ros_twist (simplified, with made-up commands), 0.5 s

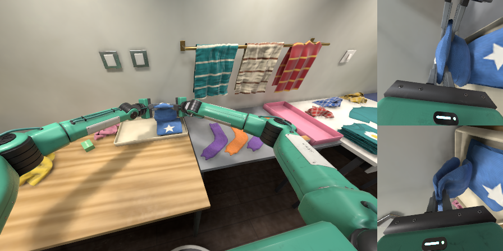R 854 -60 935, 79 52 -34, -41 4 -91, 11. L 867 33 937, 70 -63 -33, -41 2 -91, 14. Base. Head -12 38. Camera 141 -18 1342, 76 -16 -62, -21 -98 0

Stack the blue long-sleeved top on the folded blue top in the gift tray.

right_twist: {linear: {x: -0.043, y: -0.011, z: -0.034}, angular: {x: 0.00, y: 0.16, z: 0.04}}
right_gripper: {position: 0.008}
left_twist: {linear: {x: -0.049, y: -0.012, z: -0.035}, angular: {x: 0.01, y: 0.14, z: 0.04}}
left_gripper: {position: 0.009}
cmd_vel: {linear: {x: 0.000, y: 0.000}, angular: {z: 0.000}}
head: {pan: 0.00, tilt: 0.00}
